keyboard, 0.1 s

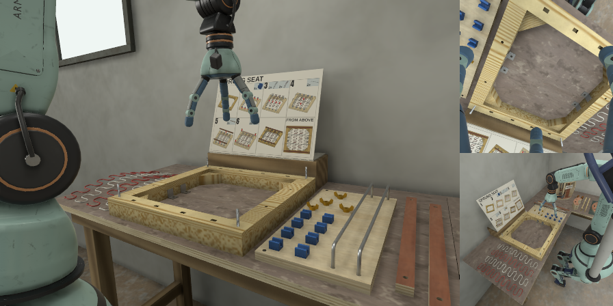R -17 39 660, 0 100 0, -83 0 56, 142, tips 0 -82 147, 71 41 147, -71 41 147. Base. Camera 283, -1 18 98, 100 4 0

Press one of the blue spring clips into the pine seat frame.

> f1 thumb 0 1 0 index -1 0 0 middle 1 0 0
